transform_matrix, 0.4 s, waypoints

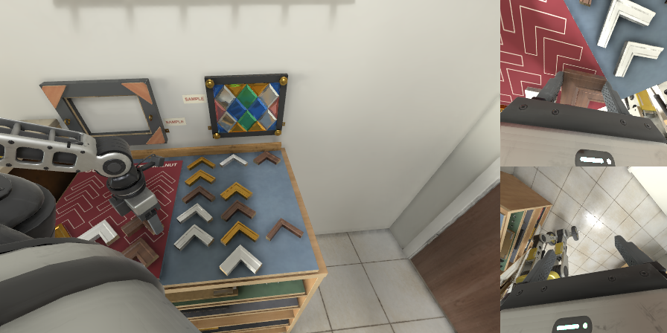R 272 -374 360, 0 0 -100, 0 -100 0, 110. L 210 431 79, 0 0 -100, -8 -100 0, 71. Base. Head 35 43. Camera 108 48 545, 60 42 -68, 57 -82 0
right matrix: 1.000 0.000 0.000 0.272 0.000 -1.000 0.001 -0.374 0.000 -0.001 -1.000 0.360; gripper: 0.110
left matrix: 0.997 -0.076 0.001 0.210 -0.076 -0.997 0.000 0.431 0.001 0.000 -1.000 0.079; gripper: 0.071
base: 0.000 0.000 0.000
head: 0.612 0.749

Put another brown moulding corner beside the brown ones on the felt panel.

right matrix: 1.000 0.000 0.000 0.273 0.000 -1.000 0.001 -0.374 0.000 -0.001 -1.000 0.360
left matrix: 0.997 -0.077 0.001 0.205 -0.077 -0.997 0.002 0.441 0.000 -0.002 -1.000 0.066; gripper: 0.061
